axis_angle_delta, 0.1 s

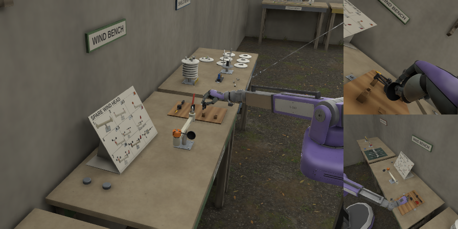R 744 -438 75, 68 7 -73, 73 5 68, 0, tips 16 42 121, 23 59 121, 7 53 123, -8 28 65, -17 31 57. Base. Camera 218 1440 938, 33 -84 -44, -93 -38 2

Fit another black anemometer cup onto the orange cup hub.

position: -0.6 2.5 2.9; rotation: -0.12 -0.06 0.99 1.9; thumb: -0.1 1.1 -0.4; index: -0.1 -0.3 -0.1; middle: -0.1 -0.9 -0.5; ring: 0.0 0.0 -0.1; little: 0.0 0.1 -0.1
base: 0.0 0.0 0.0
